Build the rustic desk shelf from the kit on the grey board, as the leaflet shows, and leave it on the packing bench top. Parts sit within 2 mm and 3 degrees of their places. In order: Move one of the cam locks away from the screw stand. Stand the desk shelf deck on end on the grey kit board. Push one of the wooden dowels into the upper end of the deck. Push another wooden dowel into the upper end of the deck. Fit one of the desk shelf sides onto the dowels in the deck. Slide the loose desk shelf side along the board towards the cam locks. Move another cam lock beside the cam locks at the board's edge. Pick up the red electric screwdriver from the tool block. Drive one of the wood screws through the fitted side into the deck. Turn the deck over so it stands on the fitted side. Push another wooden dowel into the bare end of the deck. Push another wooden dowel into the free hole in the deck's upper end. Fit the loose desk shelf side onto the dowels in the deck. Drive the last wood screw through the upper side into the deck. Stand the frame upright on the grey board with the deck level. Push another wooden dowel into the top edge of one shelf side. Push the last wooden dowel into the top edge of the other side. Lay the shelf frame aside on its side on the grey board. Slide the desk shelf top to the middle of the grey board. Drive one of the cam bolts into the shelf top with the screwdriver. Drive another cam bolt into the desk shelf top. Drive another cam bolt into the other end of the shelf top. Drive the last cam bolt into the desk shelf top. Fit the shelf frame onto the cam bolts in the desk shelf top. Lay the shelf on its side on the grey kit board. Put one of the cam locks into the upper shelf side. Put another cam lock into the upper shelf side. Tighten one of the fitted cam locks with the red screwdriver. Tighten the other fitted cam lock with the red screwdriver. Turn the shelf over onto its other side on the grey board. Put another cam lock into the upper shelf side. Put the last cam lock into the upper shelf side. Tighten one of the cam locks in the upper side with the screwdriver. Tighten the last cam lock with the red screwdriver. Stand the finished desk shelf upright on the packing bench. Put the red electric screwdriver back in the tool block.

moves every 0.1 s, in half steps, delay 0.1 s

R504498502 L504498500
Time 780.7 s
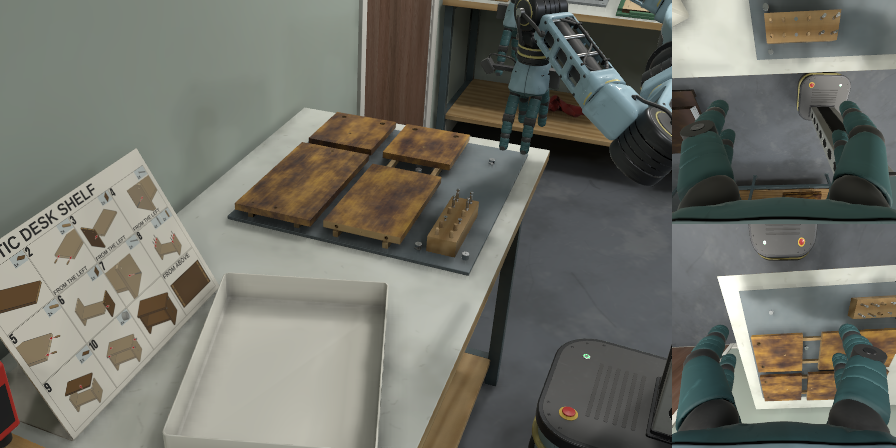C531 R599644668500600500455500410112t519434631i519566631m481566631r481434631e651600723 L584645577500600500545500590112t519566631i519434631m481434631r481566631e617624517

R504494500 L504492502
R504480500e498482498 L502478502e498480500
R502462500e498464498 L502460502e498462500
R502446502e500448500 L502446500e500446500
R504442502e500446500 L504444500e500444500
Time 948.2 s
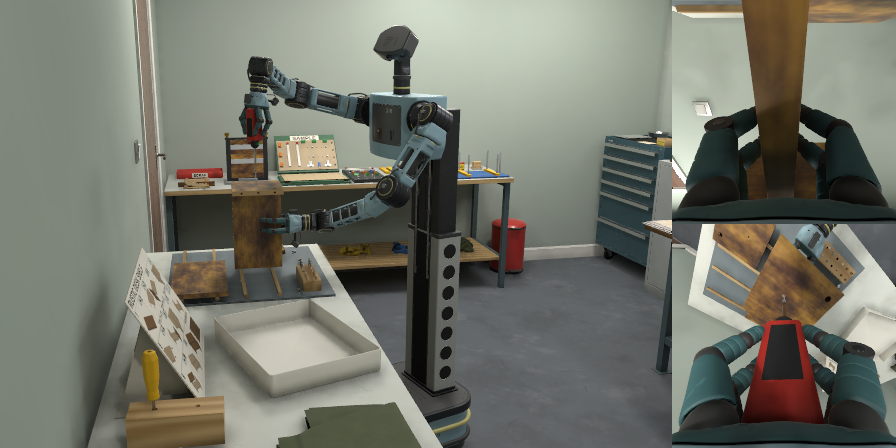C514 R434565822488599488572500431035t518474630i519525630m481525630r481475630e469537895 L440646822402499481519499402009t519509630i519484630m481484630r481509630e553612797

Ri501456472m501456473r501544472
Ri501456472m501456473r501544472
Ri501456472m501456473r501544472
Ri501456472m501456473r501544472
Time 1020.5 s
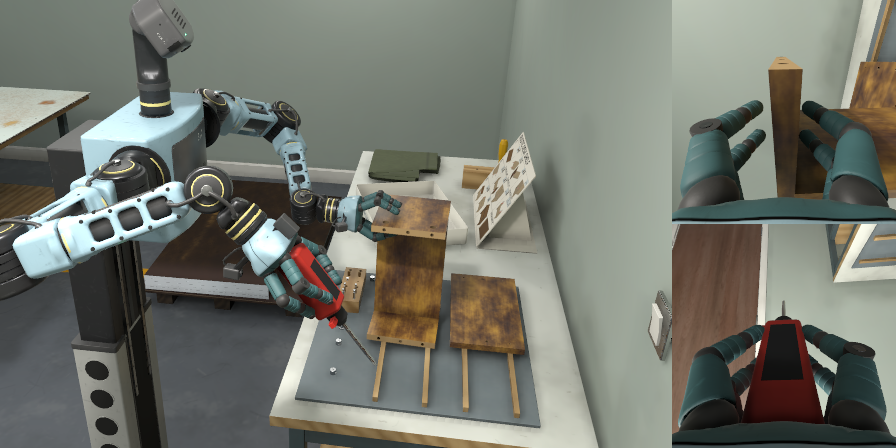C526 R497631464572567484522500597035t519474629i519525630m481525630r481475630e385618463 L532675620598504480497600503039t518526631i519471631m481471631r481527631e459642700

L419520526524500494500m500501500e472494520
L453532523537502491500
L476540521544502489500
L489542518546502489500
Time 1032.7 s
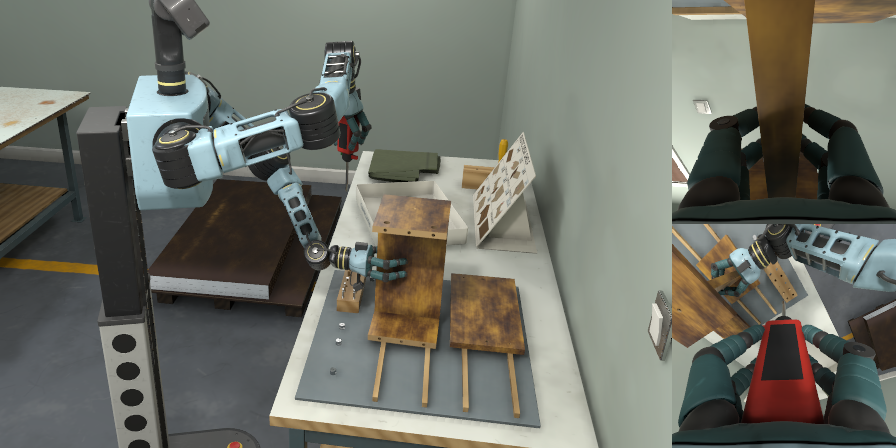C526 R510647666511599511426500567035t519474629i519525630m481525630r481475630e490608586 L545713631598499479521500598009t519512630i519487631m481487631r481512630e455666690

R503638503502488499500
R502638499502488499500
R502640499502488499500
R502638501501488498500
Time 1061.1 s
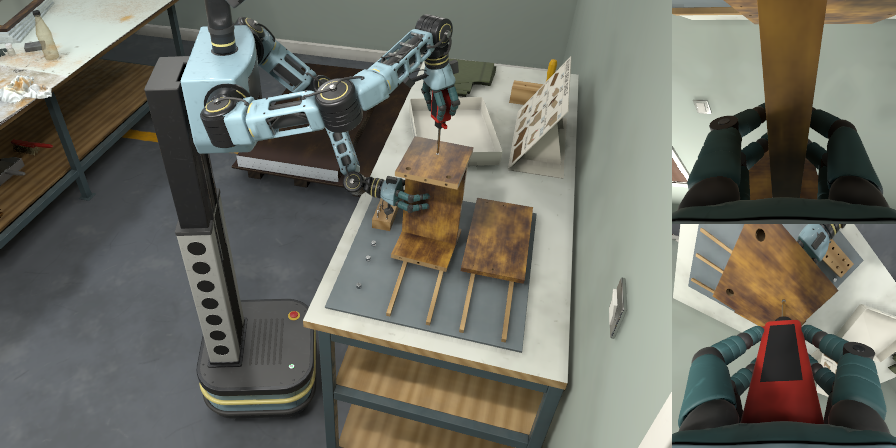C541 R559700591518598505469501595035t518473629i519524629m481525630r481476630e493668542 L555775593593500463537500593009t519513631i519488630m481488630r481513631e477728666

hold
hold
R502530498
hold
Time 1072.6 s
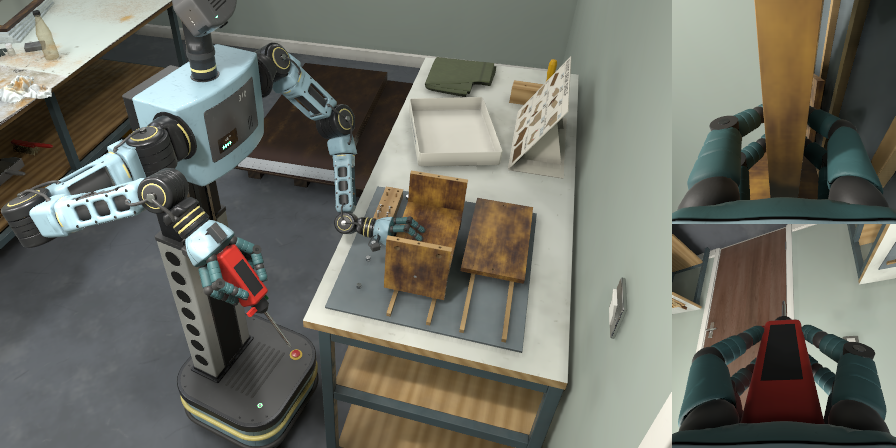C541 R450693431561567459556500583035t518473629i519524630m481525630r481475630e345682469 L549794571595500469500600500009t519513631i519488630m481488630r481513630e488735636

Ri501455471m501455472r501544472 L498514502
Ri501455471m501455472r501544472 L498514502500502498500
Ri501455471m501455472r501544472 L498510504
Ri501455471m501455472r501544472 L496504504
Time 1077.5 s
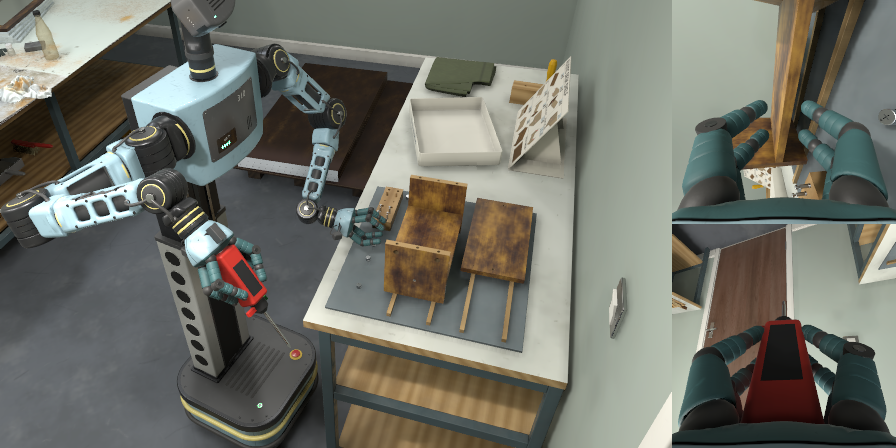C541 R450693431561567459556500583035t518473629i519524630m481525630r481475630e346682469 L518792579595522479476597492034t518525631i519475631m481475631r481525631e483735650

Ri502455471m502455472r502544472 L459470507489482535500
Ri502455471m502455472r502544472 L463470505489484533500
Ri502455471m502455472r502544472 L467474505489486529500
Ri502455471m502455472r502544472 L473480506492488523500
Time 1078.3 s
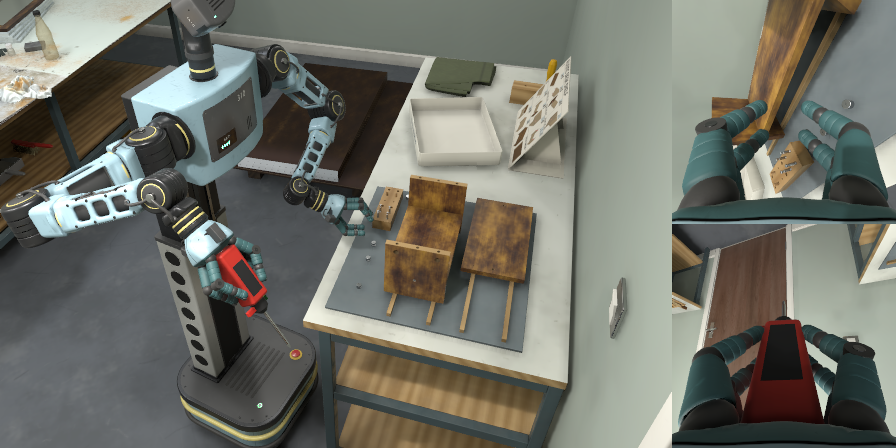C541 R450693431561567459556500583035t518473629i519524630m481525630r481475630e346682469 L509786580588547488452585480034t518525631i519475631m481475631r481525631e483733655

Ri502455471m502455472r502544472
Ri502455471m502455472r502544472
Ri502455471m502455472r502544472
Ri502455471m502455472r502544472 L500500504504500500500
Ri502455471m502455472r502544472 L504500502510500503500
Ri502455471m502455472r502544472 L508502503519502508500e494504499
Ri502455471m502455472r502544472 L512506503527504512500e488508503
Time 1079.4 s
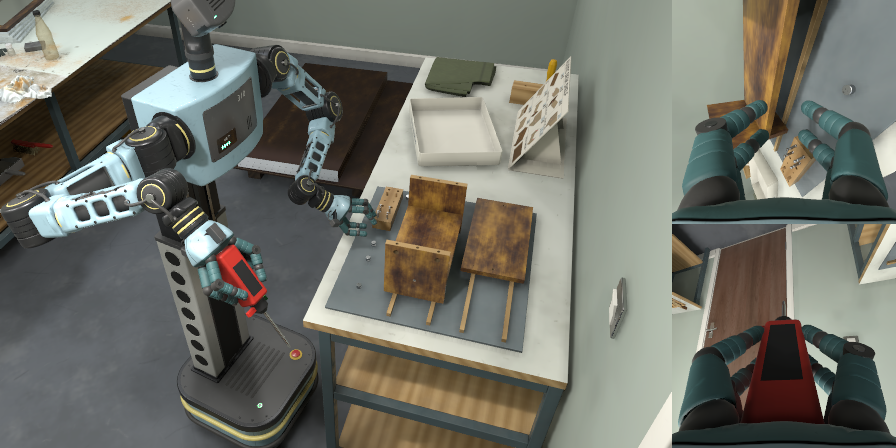C541 R450693431561567459556500583035t518473629i519524630m481525630r481475630e346682469 L512788581581558498442581504034t518525631i519475631m481475631r481525631e479735655

Ri502455471m502455472r502544472 L526514530555528539500e459516515
Ri502455471m502455472r502544472 L529514539555536543500e454514516
Ri502455471m502455473r502544472 L530512549552542545500e450514518
Ri502455471m502455473r502544472 L531510559548548546500e446512521
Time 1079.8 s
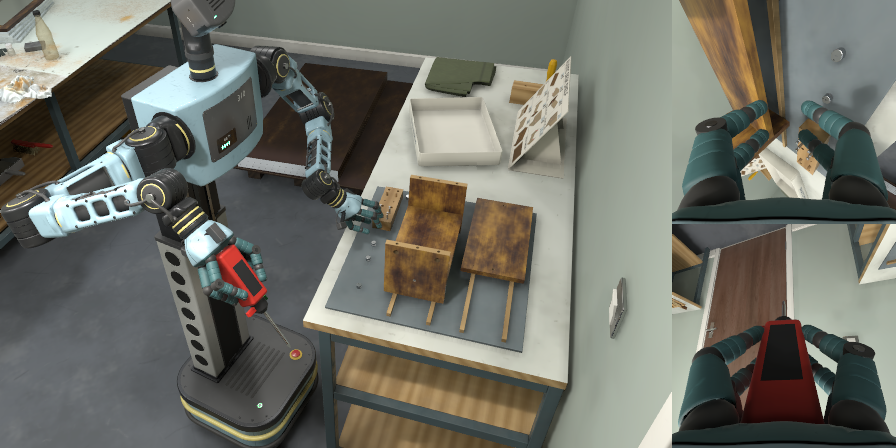C541 R450693431561567459556500583035t518473629i519524630m481525630r481475630e346682469 L517791586566575507429560538034t518525631i519475631m481475631r481525631e471737658

Ri502455471m502455472r502544472 L532508571542554546500e444508523
Ri502455471m502455472r502544472 L533506581534558543500e441504527
Ri502455471m502455472r502544472 L534502593529562539500e441500529
Ri502455471m502455473r502544472 L533496603523564532500e441498529
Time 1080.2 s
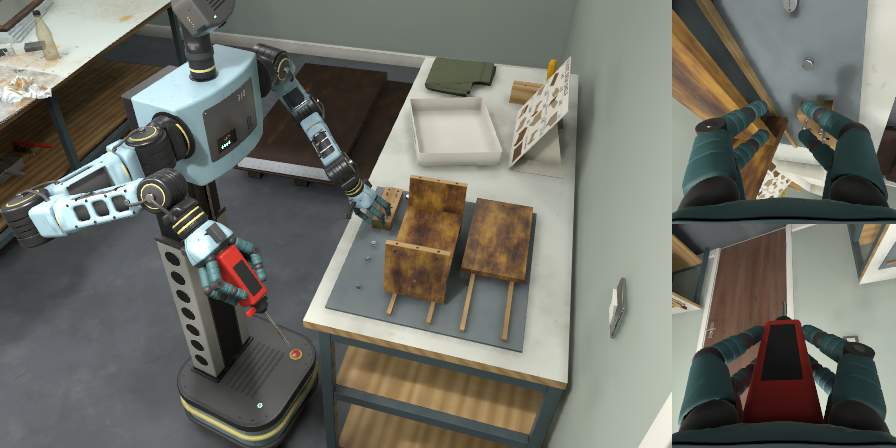C541 R450693431561567459556500583035t518473629i519524630m481525630r481475630e346682469 L522793598547588508435528571034t518525631i519475631m481475631r481525631e462738663

Ri502455471m502455473r502544472 L531490611520564526500e441494529
Ri502455471m502455472r502544472 L528484615516562519500e441490529
Ri502455471m502455472r502544472 L524480616513558513500e445486527
Ri502455471m502455472r502544472 L520476614511556507500e450484526
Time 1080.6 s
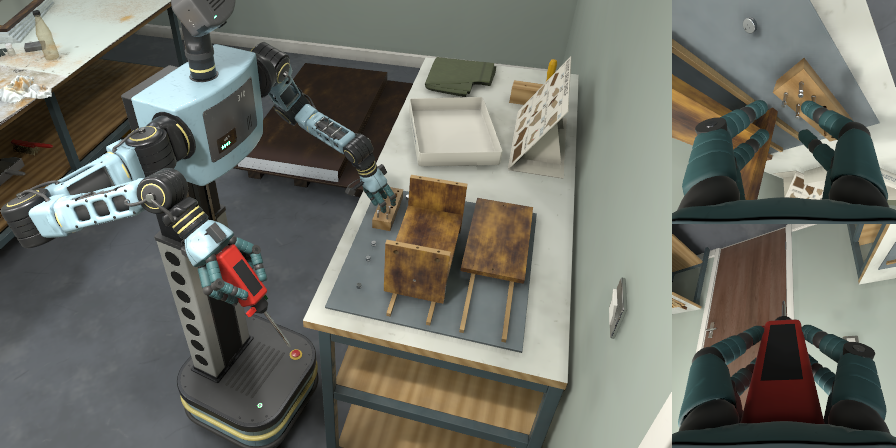C541 R450693431561567459555500583035t518473629i519524630m481525630r481475630e346682469 L527792616534594503463511592034t518525631i519475631m481475631r481525631e452737668

Ri502455471m502455473r502544472 L517472608512550503500e454484524
Ri502455471m502455473r502544472 L514470600512546499500e460484521
Ri502455471m502455472r502544472 L511472587512538497500e466486517
Ri502455471m502455472r502544472 L508474573510532495500e473488514
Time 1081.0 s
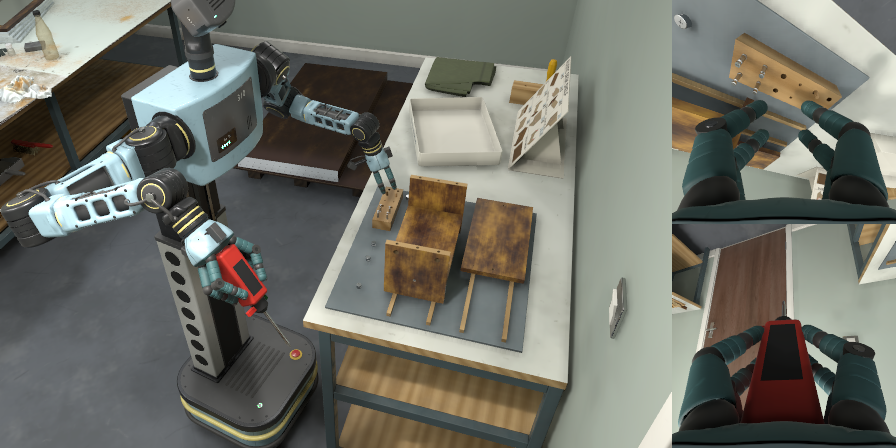C541 R450693431561567459556500583035t518473629i519524630m481525630r481475630e346682469 L529787633532595498491505599034t518525631i519475631m481475631r481525631e444734672

Ri502455471m502455473r502544472 L505480557508524497500e479490510
Ri502455471m502455473r502544472 L503486538506516497500e485492507
Ri502455471m502455472r502544472 L500492522e494496503
Ri502455471m502455472r502544472 Le498498502
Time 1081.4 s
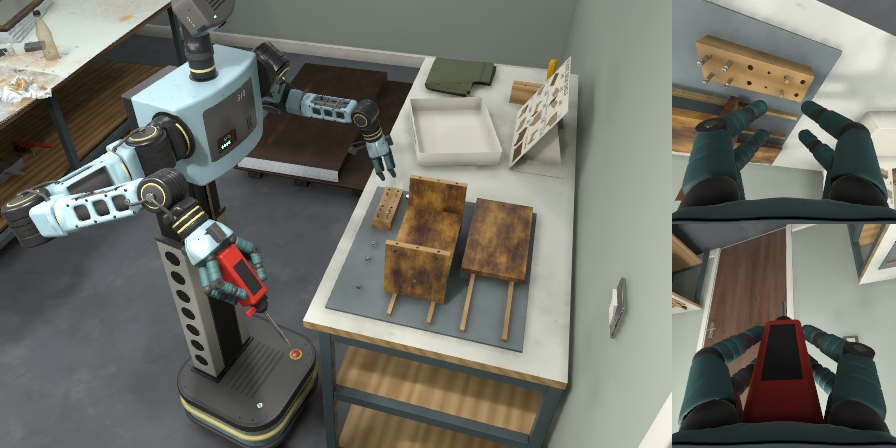C541 R450693431561567459556500583035t518473629i519524630m481525630r481475630e346682469 L531784642534594498505500600034t518525631i519475631m481475631r481525631e441732674

Ri502455471m502455473r502544472
Ri502455471m502455473r502544472
Ri502455471m502455473r502544472
Ri502455471m502455472r502544472 L500500502t500498500i500502500m500502500r500498500
Ri502455471m503455473r502544472 L518500496t500495500i500505500m500504500r500496500
Ri502455471m503455473r502544472 L543502488t500495500m500504500r500496500
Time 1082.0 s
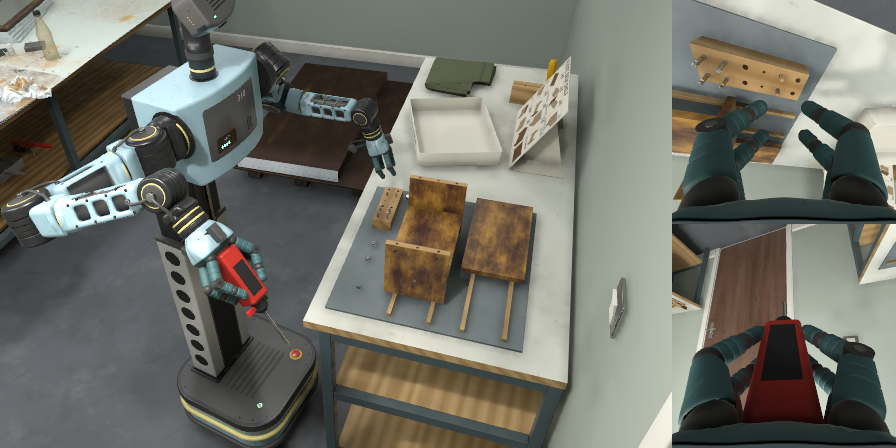C541 R450693431561567459556500583035t518473629i519524630m481525630r481475630e346682469 L531784643534594498505500600032t518524631i519476631m481476631r481524631e442732674

Ri502455471m503455473r502544472 L562528481t500495500i500505500m500504500r500496500
Ri502455471m503455473r502544472 L566560482t500495500i500505500m500504500r500496500
Ri502455471m503455473r503544472 L549580486m500504500r500496500
Ri502455471m503455473r503544472 L525578494t500499500i500501500m500502500r500498500
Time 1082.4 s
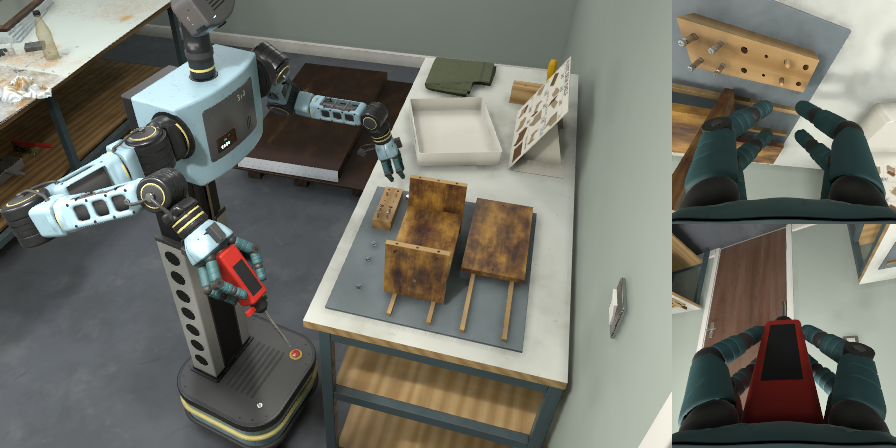C541 R450693431561567459556500583035t518473629i519524630m481525630r481475630e346682469 L540790640534594498505500600020t518518631i519482631m481481631r481519631e452735670

Ri502455471m503455473r503544472 L506554499t500493498i500511497m500511497r500489497
Ri502455471m503455473r503544472 L496528502t500499500i500502500m500501500r500499500
Ri502455471m503455473r503544472 Li500499501m500500501r500500501
Ri503455471m503455473r503544472 L498502502
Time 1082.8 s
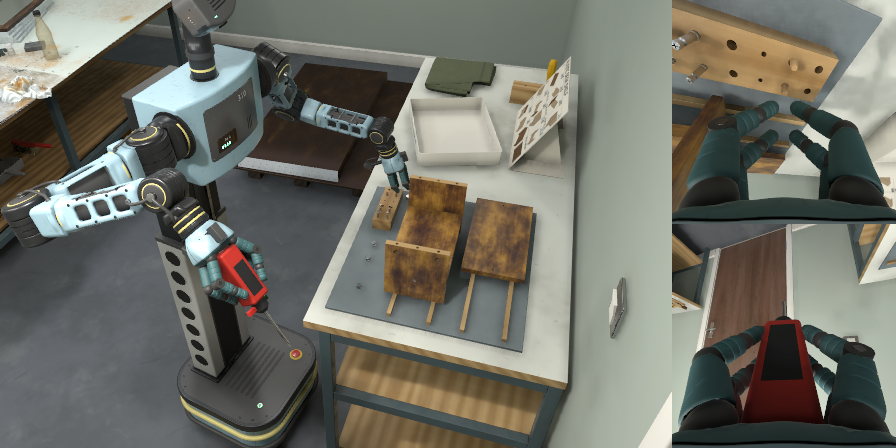C541 R450693431561567459556500583035t518473629i519524630m481525630r481475630e346682469 L542798639534594498505500600011t518514630i519487630m481486630r481514630e453736668

Ri503455471m503455473r503544472
Ri503455471m503455473r503544472 Li500499500
Ri503455471m503455473r503544472
Ri503455471m503455473r503544472
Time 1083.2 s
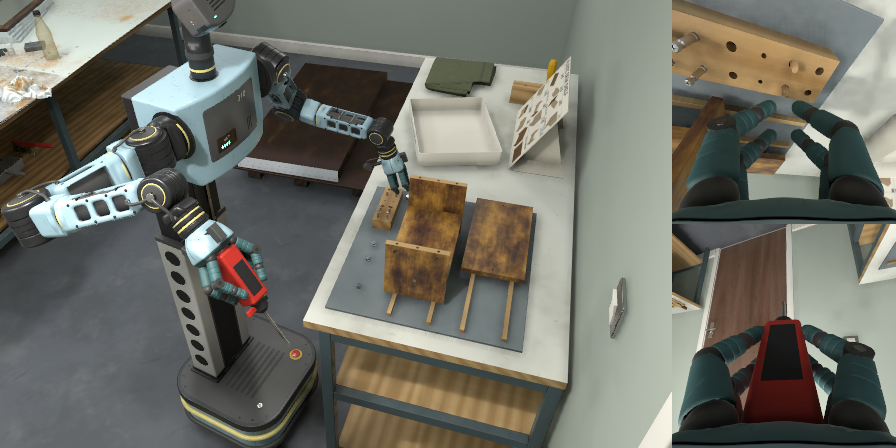C541 R450693431561567459556500583035t518473629i519524630m481525630r481475630e346682469 L542799639534594498505500600015t518516631i519484631m481484631r481516631e453737668

Ri503455471m503455473r503544472
Ri503455471m503455473r503544472
Ri503455471m503455473r503544472 L498508502
Ri503455471m503455473r503544472 L498518504
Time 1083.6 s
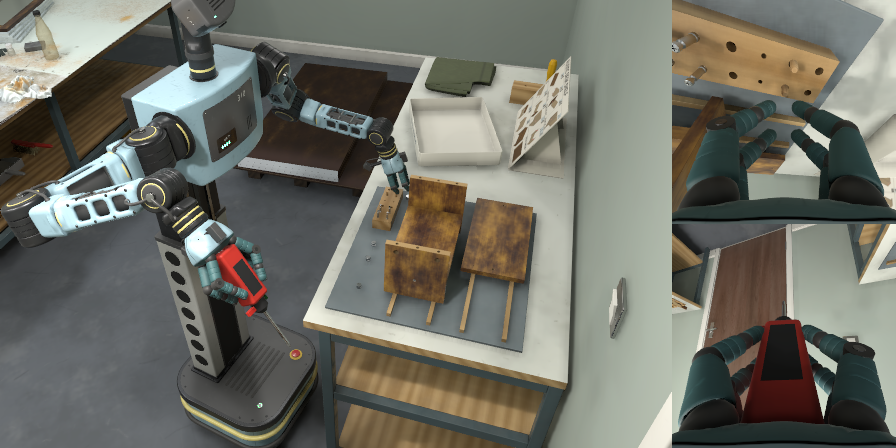C541 R450693431561567459556500583035t518473629i519524630m481525630r481475630e346682469 L542799639534594498505500600015t518516631i519484631m481484631r481516631e453737668

Ri503455471m503455473r503544472 L496526504
Ri503455471m503455473r503544472 L496530504
Ri503455471m503455473r503544472 L496524504e497508490
Ri503455471m503455473r503544472 Le497506492
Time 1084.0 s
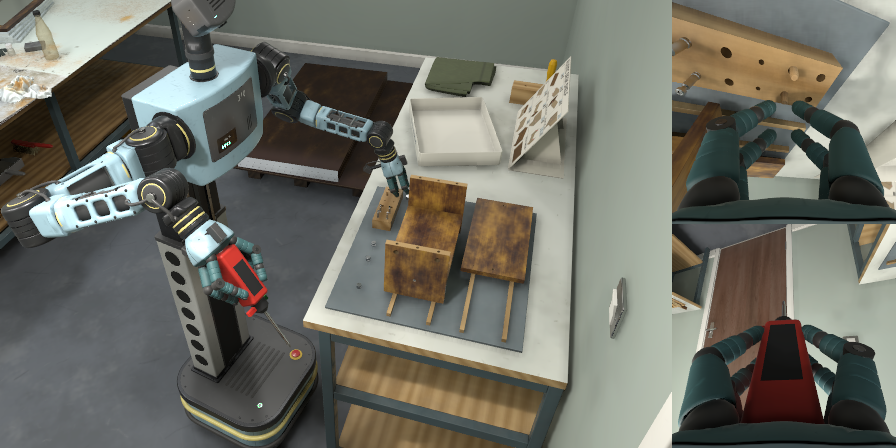C541 R450693431561567459556500583035t518473629i519524630m481525630r481475630e346682469 L542803639534594498506500600015t518516631i519484631m481484631r481516631e453737667

Ri503455471m503455473r503544472
Ri503455471m503455473r503544472
Ri503455471m503455473r503544472
Ri503455471m503455473r503544472 Lt500498500i500502500m500503500r500497500
Ri503455471m503455473r503544472 Lt500495500i500505500m500505500r500495500
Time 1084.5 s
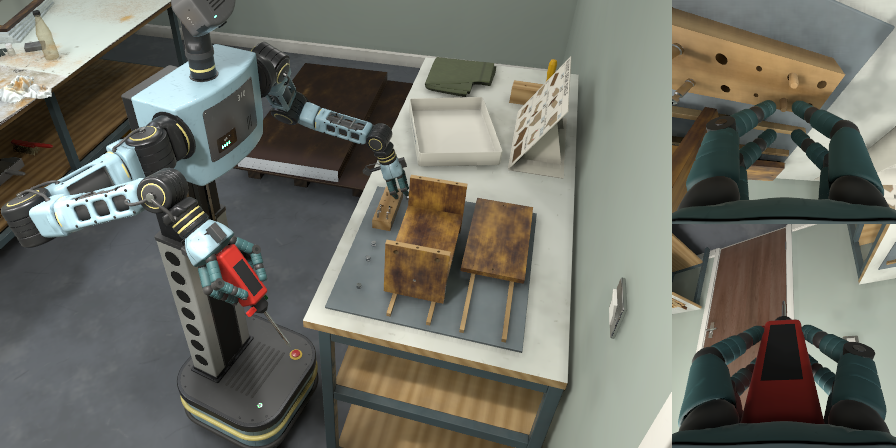C541 R450693431561567459556500583035t518473629i519524630m481525630r481475630e346682469 L542804639534594498505500600015t518515631i519484631m481484631r481516631e453738666

Ri503455471m503455473r503544472 Lm500505500r500495500
Ri503455471m503455473r503544472 Lt500495500i500505500m500505500r500495500
Ri503455471m503455473r503544472 Lt500495500i500505500m500505500r500495500
Ri503455471m503455473r503544472 Lt500499500i500501500m500505500r500495500
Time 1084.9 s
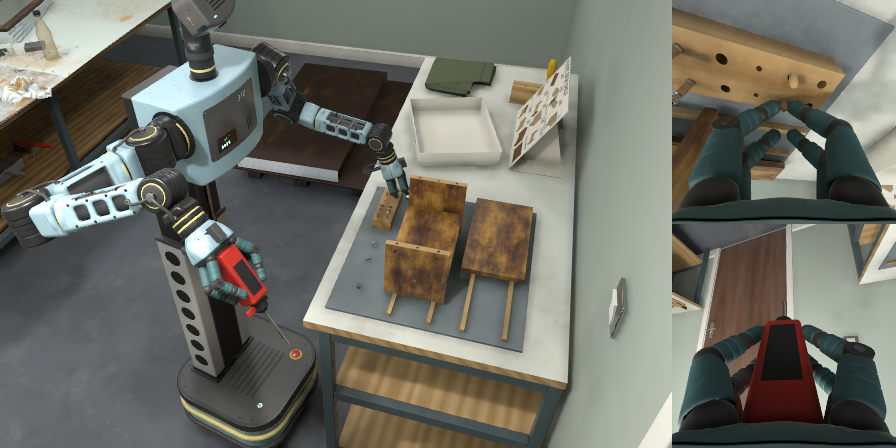C541 R450693431561567459556500583035t518473629i519524630m481525630r481475630e346682469 L542804639534594498505500600005t518510631i519489632m481490631r481510631e453738666

Ri503455471m503455473r503544472 L498500502t500501500m500505500r500495500
Ri503455471m503455473r503544472 Lt500496498i500506498m500503498r500497498
Ri503455471m503455473r503544472 Lt500492497i500510496m500507496r500493496
Ri503455471m503455473r503544472 Lt500490496i500513494m500510494r500490494
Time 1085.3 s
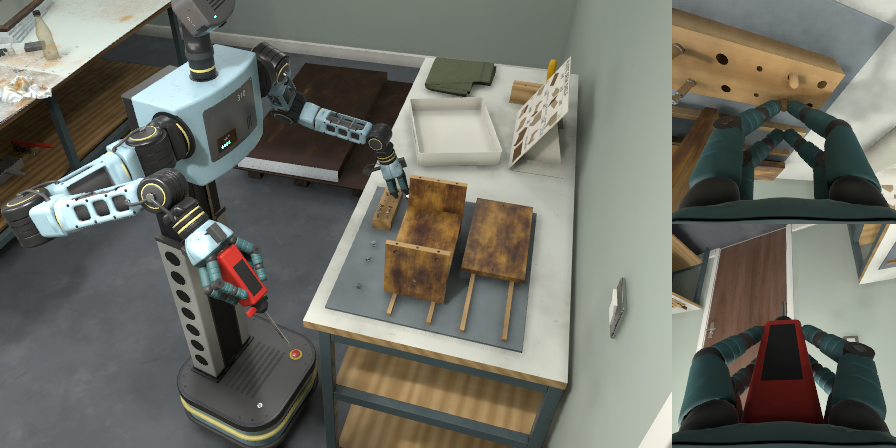C541 R450693431561567459556500583035t518473629i519524630m481525630r481475630e346682469 L542804639534594498505500600004t518509631i519489631m481493631r481506631e452738666

Ri503455471m503455473r503544472
Ri503455471m503455473r503544472 Lt500492497m500509496r500491496
Ri503455471m503455473r503544472
Ri503455471m503455473r503544472
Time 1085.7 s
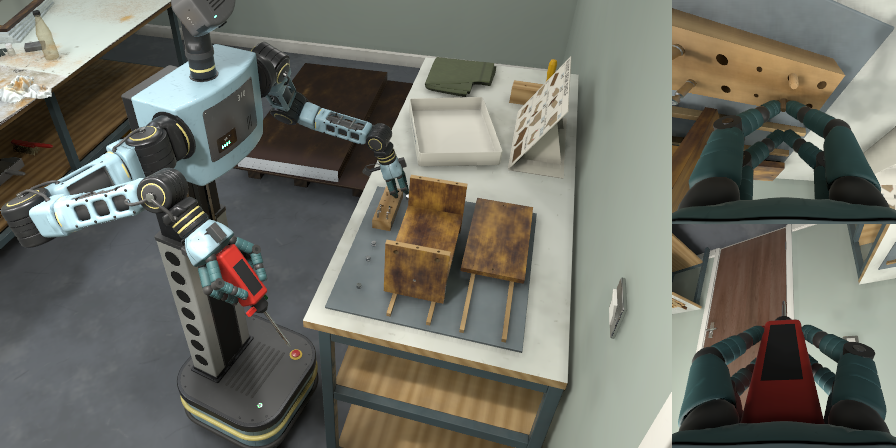C541 R450693431561567459556500583035t518473629i519524630m481525630r481475630e346682469 L542804639534594498505500600003t518509631i519490631m481494630r481506630e452738666

Ri503455471m503455473r503544472
Ri503455471m503455473r503544472
Ri503455471m503455473r503544472
Ri503455471m503455473r503544472 L500492502
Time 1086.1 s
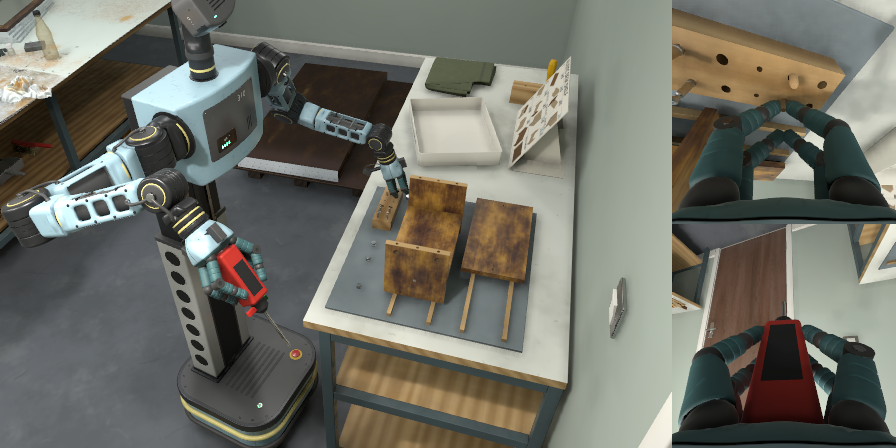C541 R450693431561567459556500583035t518473629i519524630m481525630r481475630e346682469 L542804639534594498505500600003t518509631i519490631m481494630r481506630e452738666

Ri503455471m503455473r503544472 L500480502
Ri503455471m503455473r503544472 L500456502
Ri503455471m503455473r503544472 L498434502
Ri503455471m503455473r503544472 L498408502500502500500
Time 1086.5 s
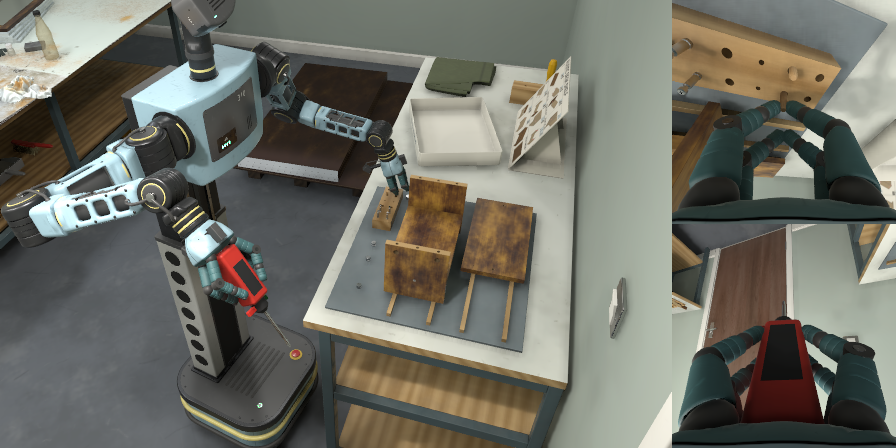C541 R450693431561567459556500583035t518473629i519524630m481525630r481475630e346682469 L542798639534594498505500600003t518509631i519490631m481494630r481506630e452737668

Ri503455471m503455473r503544472 L498390502500504502500
Ri503455471m503455473r503544472 L500376502500508500500e512476527
Ri503455471m503455473r503544472 L500372502500512502500e516474525
Ri503455471m503455473r503544472 L504372498500516500500e526474522
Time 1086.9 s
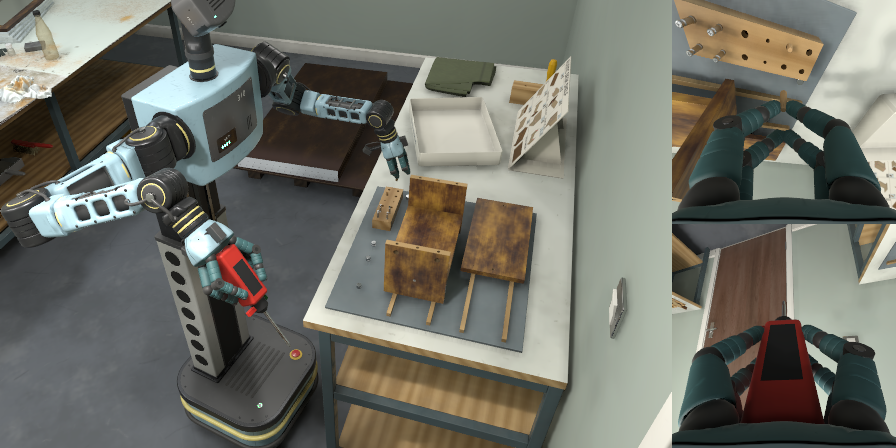C541 R450693431561567459556500583035t518473629i519524630m481525630r481475630e346682469 L542779639534594497509500600003t518509631i519490631m481494630r481506630e454732673

Ri503455471m503455473r503544472 L511374489500520500500
Ri503455471m503455473r503544472 L525388468500520500500
Ri503455471m503455473r503544472 L543406445500520500500
Ri503455471m503455473r503544472 L561432425500520500500
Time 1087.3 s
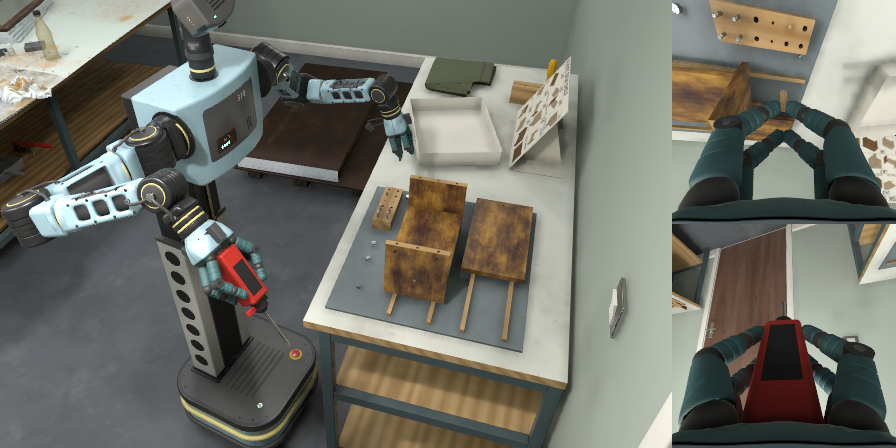C541 R450693431561567459556500583035t518473629i519524630m481525630r481475630e346682469 L545759634534594494520499598003t518509631i519490631m481494630r481506630e463728675

Ri503455471m503455473r503544472 L572460412498518500500
Ri503455471m503455473r503544472 L576480406498516500500e603486447
Ri503455471m503455473r503544472 L577492402498514500500e594496428
Ri503455471m503455473r503544472 L574496404498514500500e583502419
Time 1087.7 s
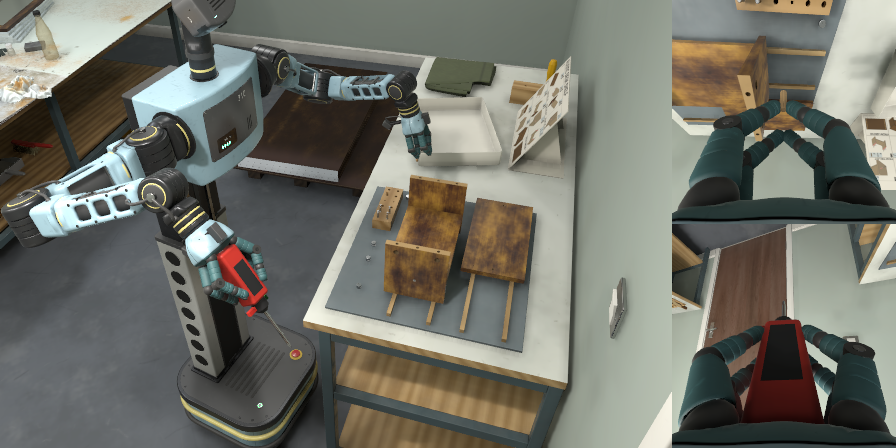C541 R450693431561567459556500583035t518473629i519524630m481525630r481475630e346682469 L558754619532594490529500596003t518509631i519490631m481494630r481506630e481724668

Ri503455471m503455473r503544472 L570500410498512498500
Ri503455471m503455473r503544472 L552514430498510498500
Ri503455471m503455473r503544472 L532532457
Ri503455471m503455473r503544472 L514534479
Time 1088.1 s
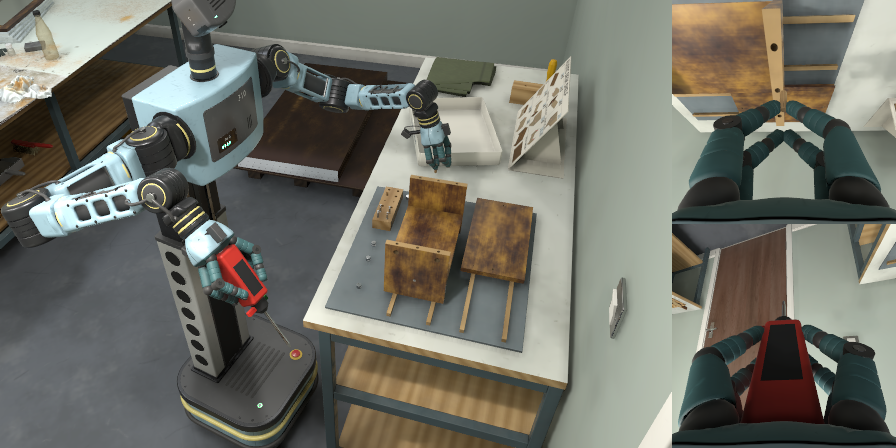C541 R450693431561567459556500583035t518473629i519524630m481525630r481475630e346682469 L568756606531594488535500594003t518509631i519490631m481494630r481506630e491725656

Ri503455471m503455473r503544472
Ri503455471m503455473r503544472
Ri503455471m503455473r503544472
Ri503455471m503455473r503544472
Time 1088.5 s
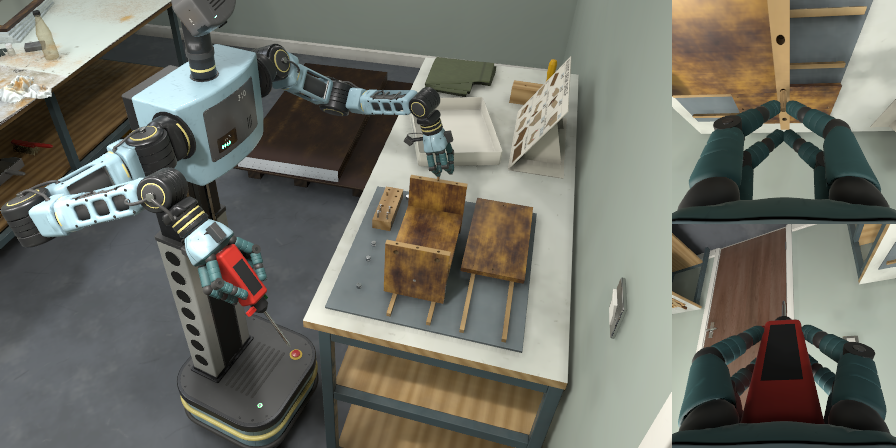C541 R450693431561567459556500583035t518473629i519524630m481525630r481475630e346682469 L569759605532594488535500594003t518509631i519490631m481494630r481506630e491725655

Ri503455471m503455473r503544472
Ri503455471m503455473r503544472
Ri503455471m503455473r503544472
Ri503455471m503455473r503544472 L498500504
Ri503455471m503455473r503544472
Ri503455471m503455473r503544472 L500500502
Ri503455471m503455473r503544472
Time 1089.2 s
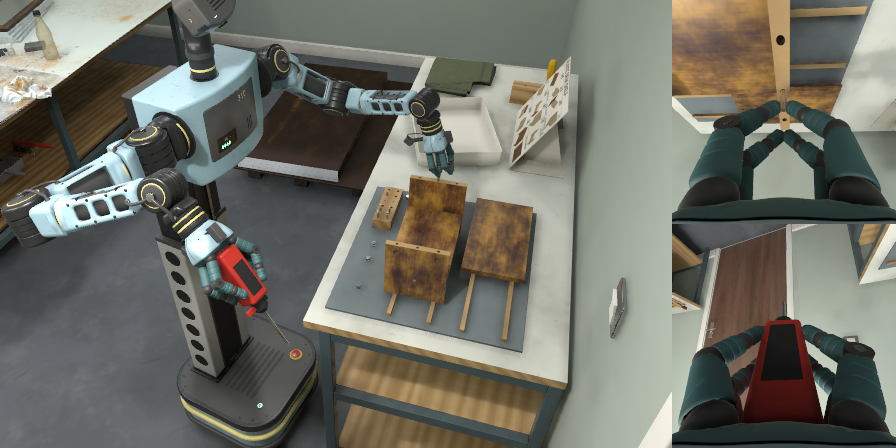C541 R450693431561567459556500583035t518473629i519524630m481525630r481475630e346682469 L569759605532594488535500594003t518509631i519490631m481494630r481506630e490725655

Ri503455471m503455473r503544472 L502502500
Ri503455471m503455473r503544472 L500506502
Ri503455471m503455473r503544472 L500508502
Ri503455471m503455473r503544472 L498510504
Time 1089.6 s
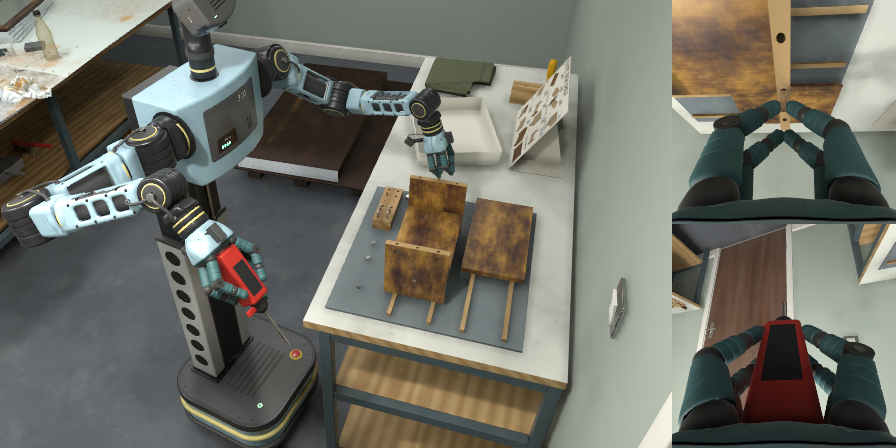C541 R450693431561567459556500583035t518473629i519524630m481525630r481475630e346682469 L569760605532594488535500593003t518509631i519490631m481494630r481506630e491726655

Ri503455471m504455473r503544472
Ri503455471m504455473r503544472 L498504502
Ri503455471m504455473r503544472
Ri503455471m504455473r503544472
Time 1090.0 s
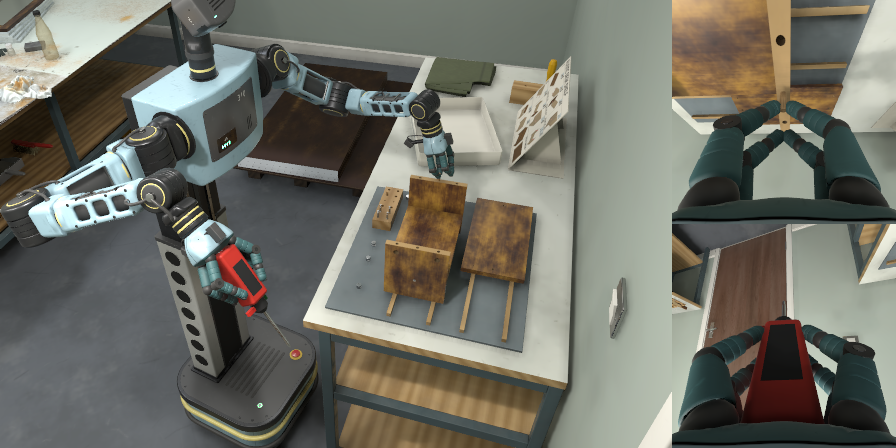C541 R450693431561567459556500583035t518473629i519524630m481525630r481475630e346682469 L569760605532594488535500594003t518509631i519490631m481494630r481506630e490726655

Ri503455471m504455473r503544472
Ri503455471m504455473r503544472 Lt500493497i500511495m500508496r500492496
Ri503455471m504455473r503544472 Lt500497498i500505498m500504498r500496498
Ri503455471m504455473r504544472 Lt500501500i500499500m500499500r500501500
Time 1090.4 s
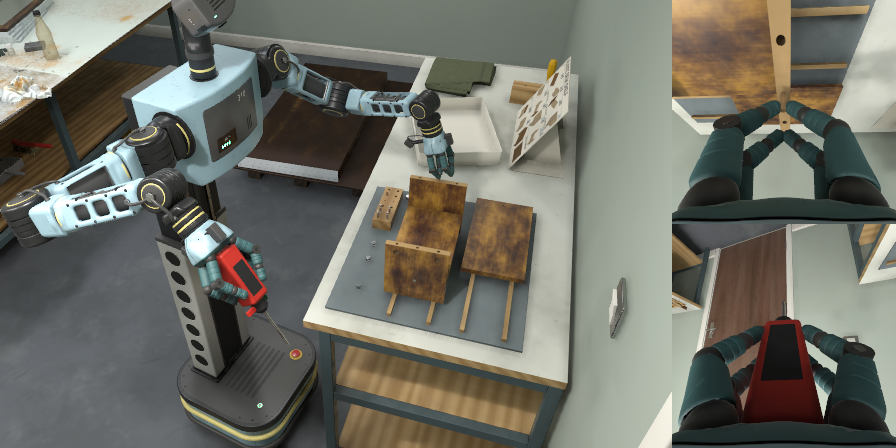C541 R450693431561567459556500583035t518473629i519524630m481525630r481475630e346682469 L569761605532594488535500594003t518509631i519489631m481494630r481506630e490726655

Ri503455471m504455473r504544472 Lt500503500i500497500m500497500r500503500
Ri503455471m504455473r504544472 Lt500504500i500496500m500496500r500504500
Ri503455471m504455473r504544472 Lt500509500i500491500m500491500r500509500
Ri503455471m504455473r504544472 Lt500507500i500495500m500491501r500509501
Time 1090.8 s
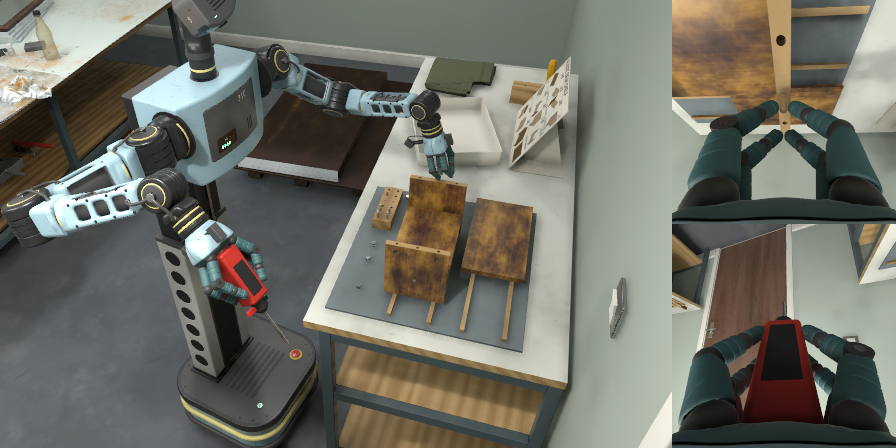C541 R450693431561567459556500583035t518473629i519524630m481525630r481475630e346682469 L569761604532594488535500593013t518514631i519485631m481489630r481511630e490726655

Ri503455471m504455473r504544472
Ri503455471m504455473r504544472 Lt500501500
Ri503455471m504455473r504544472 Lm500498500r500502500
Ri504455470m504455472r504544472 L500500504
Ri504455470m504455472r504544472 L500512504503500506500r500501500
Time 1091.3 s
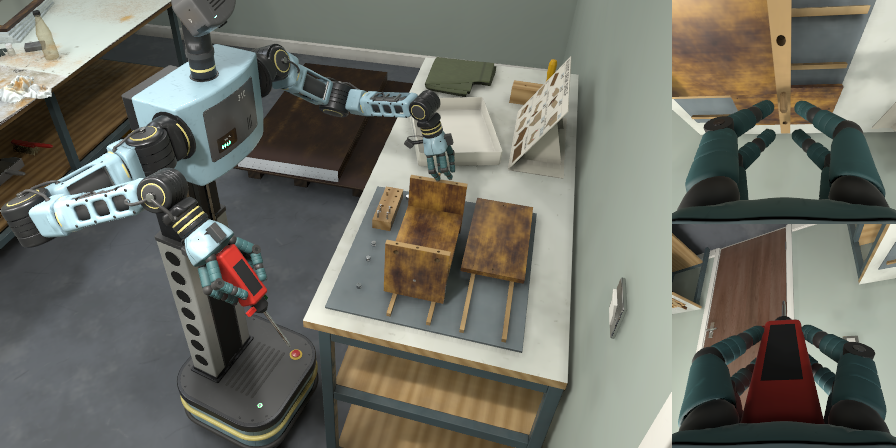C541 R450693431561567459556500583035t518473629i519524630m481525630r481475630e346682469 L569761604532594488535500594020t518518631i519482631m481482631r481518631e490726655

Ri504455471m504455473r504545472 L500530502507500517500
Ri504455471m504455473r504545472 L498556502510500525500
Ri504455471m504455473r504545472 L496578502510500529500
Ri504455471m504455473r504545472 L492590503510500527500
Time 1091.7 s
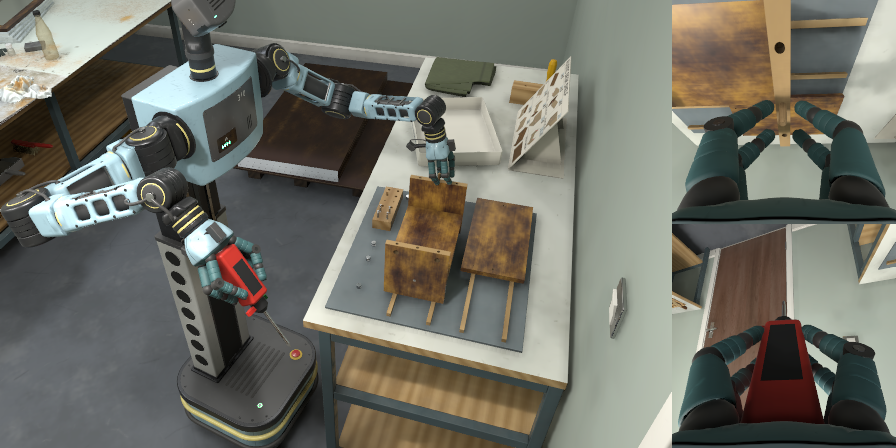C541 R450693431561567459556500583035t518473629i519524630m481525630r481475630e346682469 L569769605521598492535500594020t518518631i519482631m481482631r481518631e493726650

Ri504455471m504455473r504545472 L490590503508500523500
Ri504455471m504455473r504545472 L490574503507500515500
Ri504455470m504455472r504545471 L494552503
Ri504455470m504455472r504545471 L496536504
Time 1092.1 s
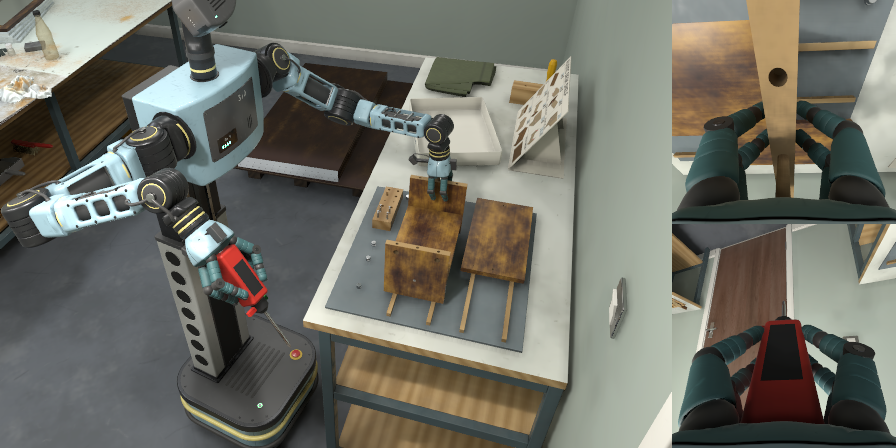C541 R450693431561567459556500583035t518473629i519524630m481525630r481475630e346682469 L567782605510599496535500594020t518518631i519482631m481482631r481518631e495727644

Ri504455471m504455473r504545472 L498530502
Ri504455471m504455473r504545472 L498536502
Ri504455470m504455472r504545471 L500540502
Ri504455470m504455472r504545471 L500542504
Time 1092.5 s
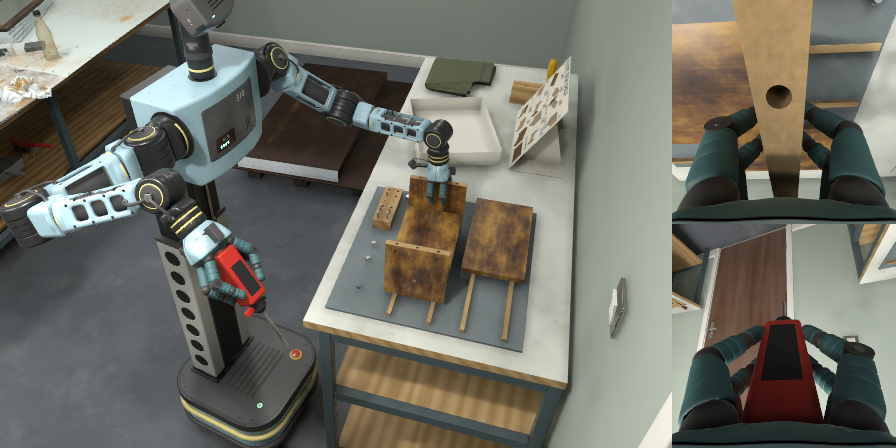C541 R449693431562567459556500583035t518473629i519524630m481525630r481475630e346682469 L567785605510599496536500593020t518518631i519482631m481482631r481518631e495727642

Ri504455470m504455472r504545471 L500544504
Ri504455471m504455473r504545472 L500546504
Ri504455470m504455472r504545471 L502546504
Ri504455470m504455472r504545471 L502544504
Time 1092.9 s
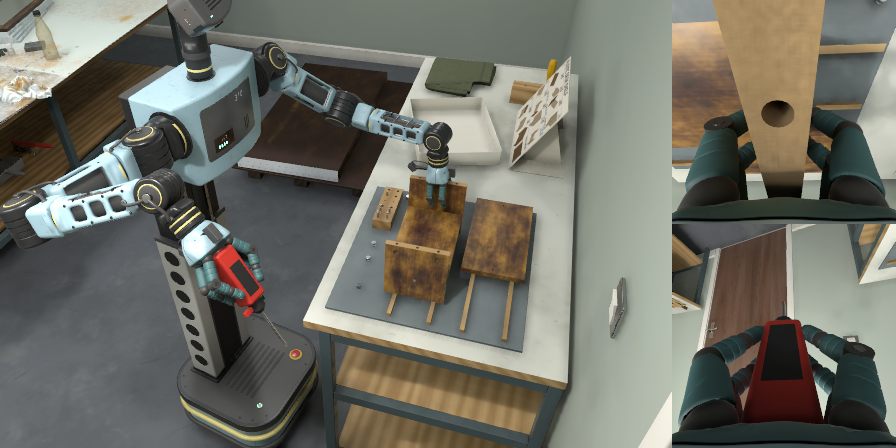C541 R449693431562567459556500583035t518473629i519524630m481525630r481475630e346682469 L567787605510599496535500593020t518518631i519482631m481482631r481518631e495727642

Ri504455470m504455472r504545471
Ri504455470m504455472r504545471
Ri504455470m504455472r504545471
Ri504455470m504455472r504545471
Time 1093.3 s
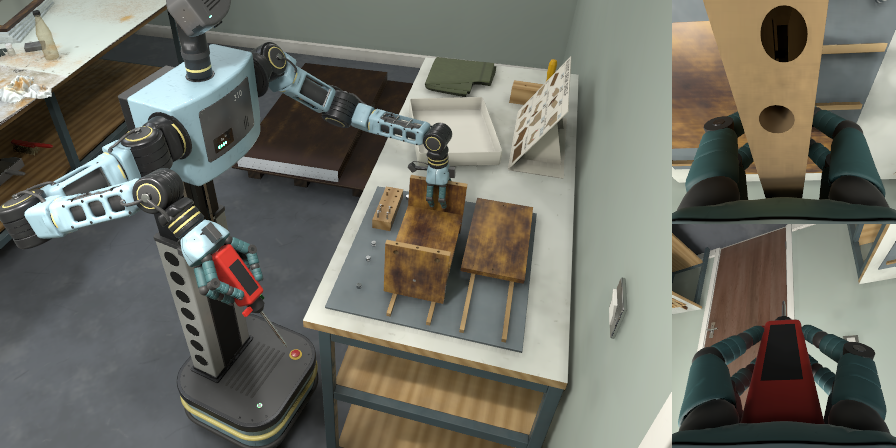C541 R448693431562567459556500583035t518473629i519524630m481525630r481475630e346682469 L567787605510599496536500593020t518518631i519482631m481482631r481518631e495727641

Ri504455470m504455472r504545471
Ri504455470m504455472r504545471 L500534504i500501500m500501500r500499500
Ri504455470m504455472r504545471 L500512504498500498500t500496499i500506498m500506498r500494498
Ri504455470m504455472r504545471 L500482504498500496500t500499500i500501500m500501500r500499500
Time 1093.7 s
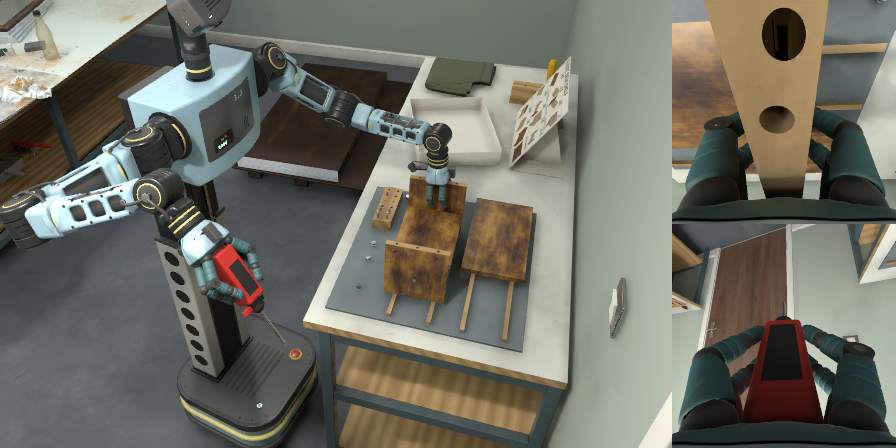C541 R449693431562567459556500583035t518473629i519524630m481525630r481475630e346682469 L567787605510599496536500593018t518518631i519483631m481483631r481517631e495727642

Ri504455470m504455472r504545471 L502442502497500490500t500497499i500505499m500504499r500495499
Ri504455470m504455472r504545471 L500400502495500488500t500495498i500509497m500507497r500491497
Ri504455470m504455472r504545471 L494372503493500485500t500494498i500511496m500509497r500490496
Ri504455470m504455472r504545471 L487370509493500485500m500508497
